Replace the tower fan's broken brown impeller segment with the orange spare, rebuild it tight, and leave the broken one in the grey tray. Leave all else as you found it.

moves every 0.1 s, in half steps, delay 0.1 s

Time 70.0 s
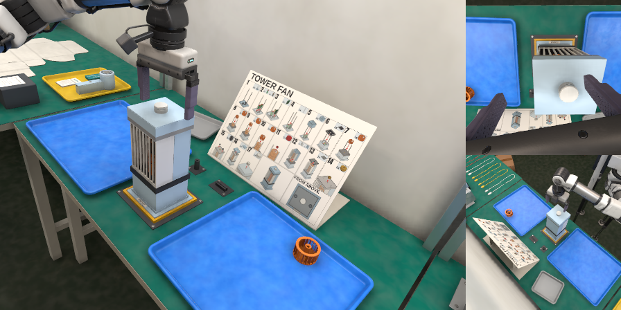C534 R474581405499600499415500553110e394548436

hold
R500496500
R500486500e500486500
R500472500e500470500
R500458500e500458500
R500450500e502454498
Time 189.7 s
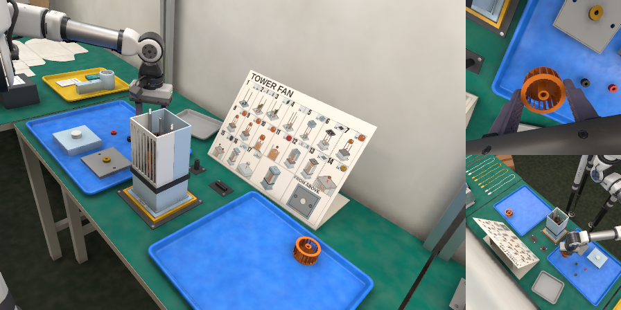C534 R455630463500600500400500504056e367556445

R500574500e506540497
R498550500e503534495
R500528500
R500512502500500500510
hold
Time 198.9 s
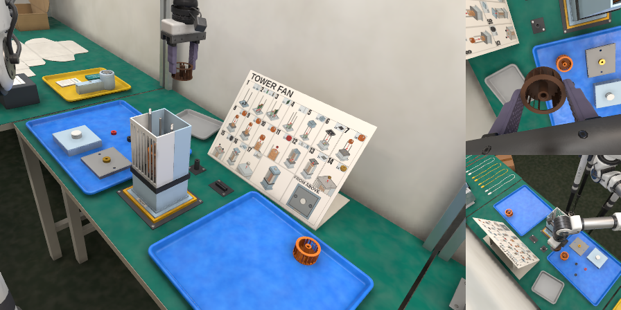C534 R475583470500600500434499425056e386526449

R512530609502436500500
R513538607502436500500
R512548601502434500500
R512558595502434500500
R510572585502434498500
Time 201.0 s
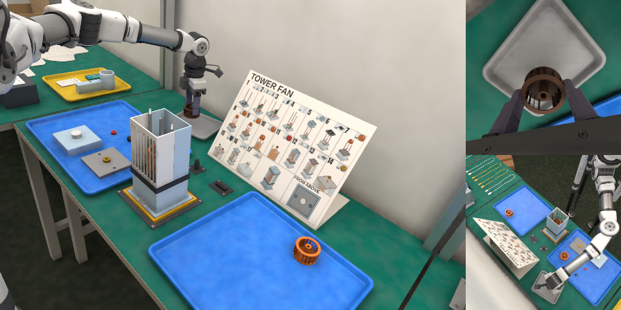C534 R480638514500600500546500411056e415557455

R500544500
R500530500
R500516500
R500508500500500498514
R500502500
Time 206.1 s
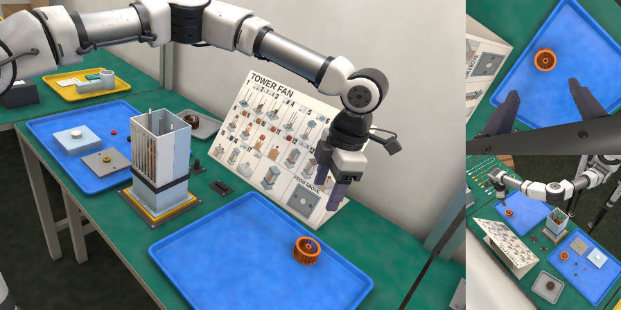C534 R561610378500600500508500400070e481536419

R505610493
R503602495500502500500
R502580498
R500554500
R500532500
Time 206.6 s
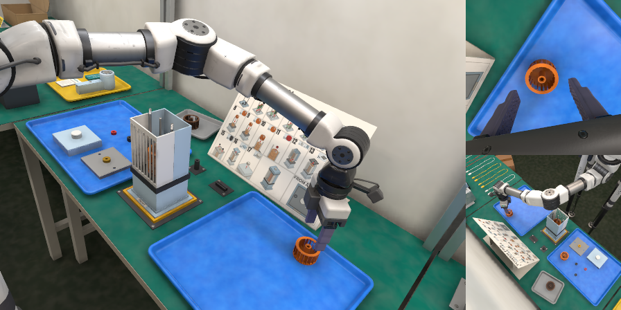C534 R562635376500600500507500400070e485550415

R500514500
hold
R500500500
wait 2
R498522502
R499542506
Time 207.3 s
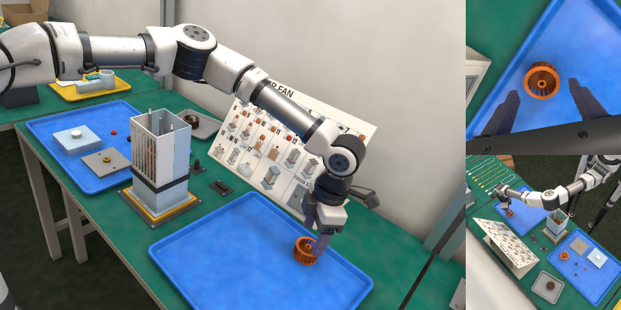C534 R562638376500600500506500400070e485552415

R499546504
R500532502
R500520500
R500510500
hold
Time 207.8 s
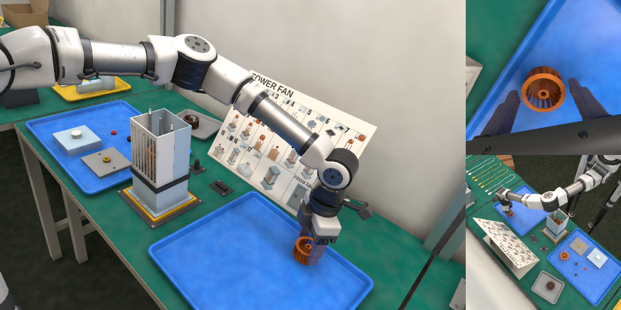C534 R562647377500600500506500400070e485557414

hold
R500500502500500500496
hold
hold
hold
R500500500500500500496
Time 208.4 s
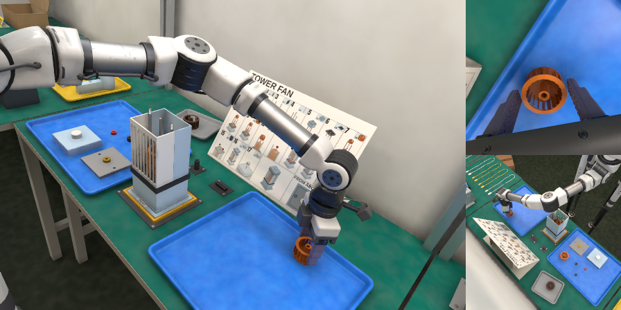C534 R562647377500600500506500400066e485558414

hold
R500500500500500500496
hold
R500500500500500500496
hold
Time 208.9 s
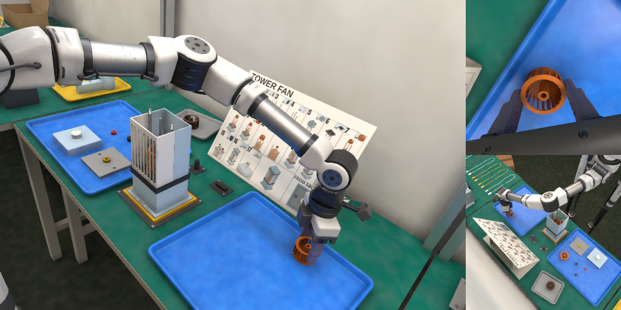C534 R562647377500600500506500400058e485558414

R500500500500500500496
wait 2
R500470500
R498438500
R496408501
R492396501
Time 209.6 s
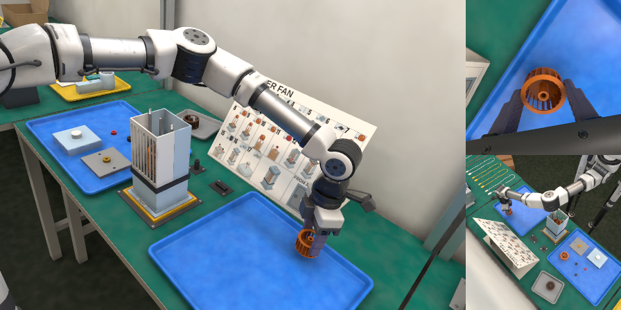C534 R562639377500600500507500400056e485554415

R487390506
R479390509
R467394513
R458398516
R447406522
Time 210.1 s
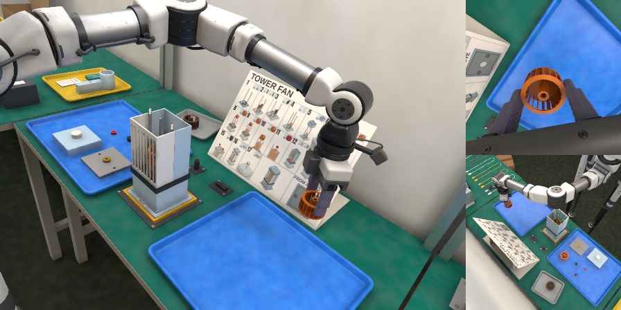C534 R556611379500600500506500400056e479538422

R439412525
R427422529
R418432534
R410444537
R407452540
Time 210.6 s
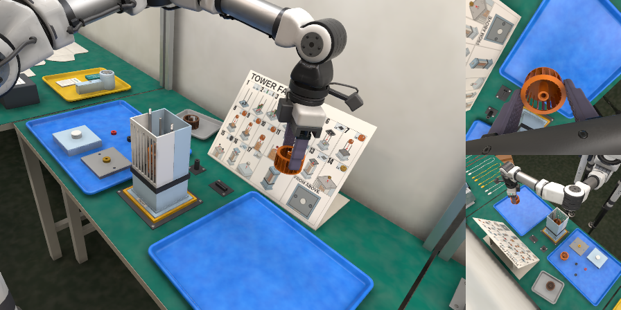C534 R538590387501600500506500400056e463523433

R403464540e408482547
R399472541e406512552
R397480543e404520548
R397486545e396510539
R395494543e391502530
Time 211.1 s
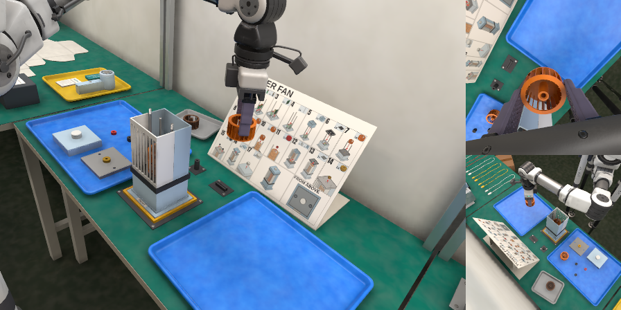C534 R512581397501600500506500400056e439521446

R395498543e386504522
R395500543e381506515
R397500543500500502500e380512509
R401502542e383514500
R409502539e388522496
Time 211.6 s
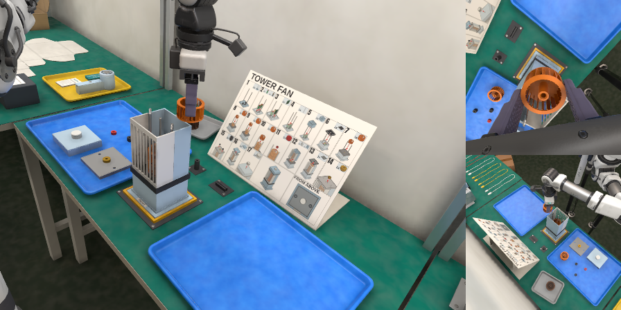C534 R484580408500600500506500400056e408522451

R430500530e412520492
R450500521e440510490
R473502510
R489500506
R496500503
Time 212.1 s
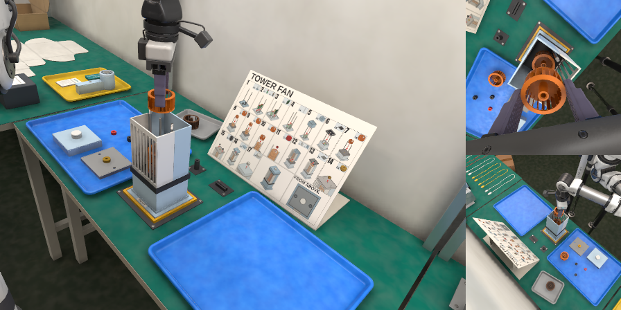C534 R470580414500600500506500400056e387526449

hold
hold
hold
R500514500
R500530500
R502546500
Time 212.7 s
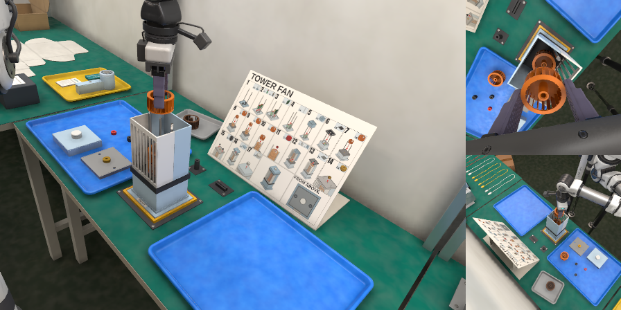C534 R470582414500600500506500400056e387526449

R502556500
R500564500
R500568500
R500570500
R500568502
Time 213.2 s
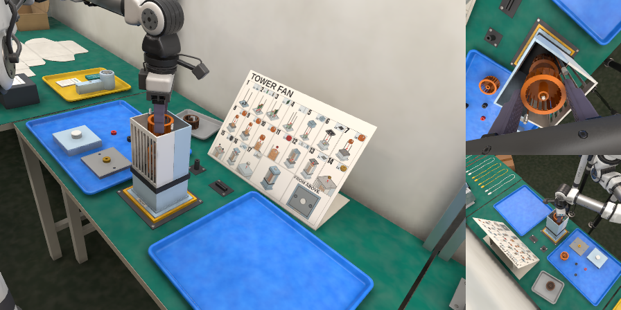C534 R470598414500600500506500400056e388532451

R500554500
R500538500
R500520500
R500510500500500500510
hold
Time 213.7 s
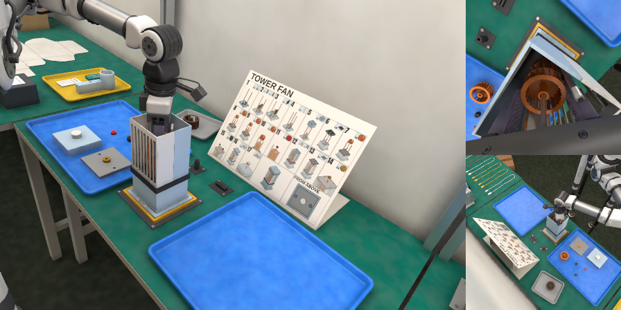C534 R470609414500600500506500400056e389538452

hold
hold
hold
R500500500
hold
hold
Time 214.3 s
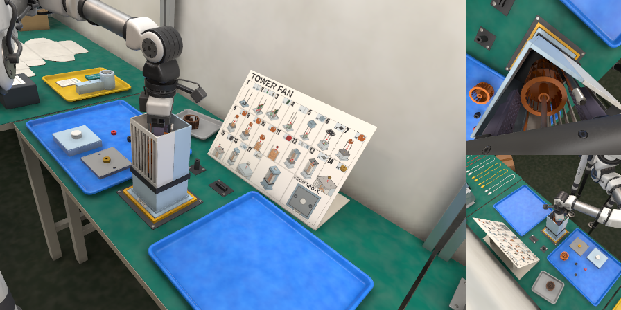C534 R470609414500600500506500400066e389538452

hold
R500478500
R500454500
R500436500e491476495
R500428500
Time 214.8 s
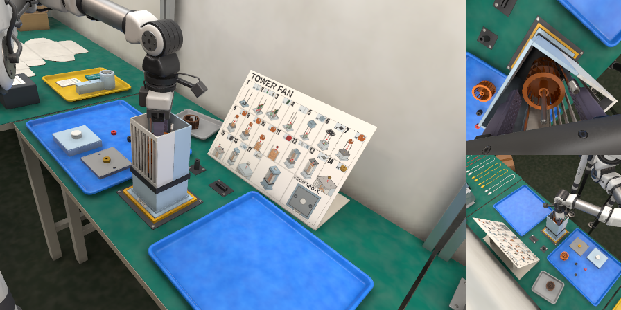C534 R470605414500600500506500400066e388536452

R500424500
R497426507500500500503
R487444536
R476464572
R469484595
